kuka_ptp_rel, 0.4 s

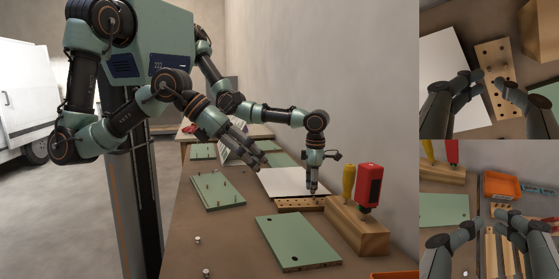R joints -13 15 136 15 -74 67, 482 -241 285, 73 12 -67, 44 -83 33, 14, tips 0 -16 145, 12 15 146, -12 15 147. L joints 31 -10 54 -9 -86 105, 573 144 68, 0 1 -100, 15 -99 -1, 13, tips 0 16 146, 12 -15 147, -12 -14 146. Torso joints 819. Base. Camera 617 -701 458, -44 86 -25, 89 45 -4

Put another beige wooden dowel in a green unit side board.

R: GRIP(14.4)
L: PTP_REL {A1 1.14, A2 0.63, A3 -5.01, A4 1.03, A5 3.77, A6 0.30}
L: GRIP(13.7)
